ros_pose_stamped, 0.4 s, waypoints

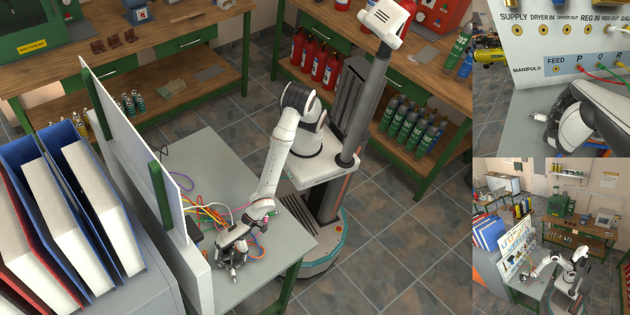R 587 389 0, 16 54 -83, 96 -28 0, 0, tips 24 55 154, 26 74 157, 10 61 95, -14 58 85, -30 58 77. Base. Camera 831 953 1409, -26 -58 -77, -92 39 1
pose: {position: {x: 0.5870, y: 0.3892, z: 0.0000}, orientation: {x: -0.766, y: -0.572, z: -0.236, w: 0.176}}
gripper: {position: 0.0000}
thumb: {thumb_x: 0.0244, thumb_y: 0.0551, thumb_z: 0.1544}
index: {index_x: 0.0265, index_y: 0.0743, index_z: 0.1568}
middle: {middle_x: 0.0096, middle_y: 0.0615, middle_z: 0.0951}
ring: {ring_x: -0.0137, ring_y: 0.0579, ring_z: 0.0852}
little: {little_x: -0.0302, little_y: 0.0577, little_z: 0.0769}
base: {forward: 0.0000, left: 0.0000, turn_left: 0.000}

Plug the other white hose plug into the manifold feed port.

pose: {position: {x: 0.5876, y: 0.3891, z: 0.0028}, orientation: {x: -0.766, y: -0.572, z: -0.236, w: 0.176}}
thumb: {thumb_x: 0.0267, thumb_y: 0.0702, thumb_z: 0.1466}
index: {index_x: 0.0298, index_y: 0.0601, index_z: 0.1481}
middle: {middle_x: 0.0097, middle_y: 0.0624, middle_z: 0.0893}
ring: {ring_x: -0.0147, ring_y: 0.0591, ring_z: 0.0800}
little: {little_x: -0.0304, little_y: 0.0593, little_z: 0.0720}
base: {forward: 0.0001, left: 0.0000, turn_left: 0.000}
